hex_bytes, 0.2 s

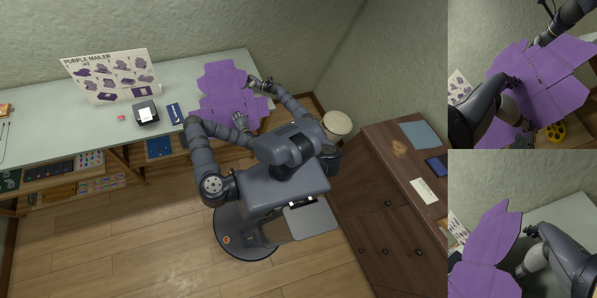R 119 962 925, -93 31 -21, -26 -14 95, 96, tips 15 -12 123, 21 106 124, 4 106 125, -13 107 122, -28 104 102. L 119 1018 674, -14 84 52, 22 54 -81, 96, tips 15 12 123, 21 -106 124, 4 -106 126, -13 -107 122, -28 -104 102. Base. Camera 1810, 2 90 44, 100 -2 0

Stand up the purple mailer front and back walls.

8218198AC8008008000008008008008008008008008008008008008008008008008017F37F57208077FF000800800800800800800800800800800800800800800800800800800
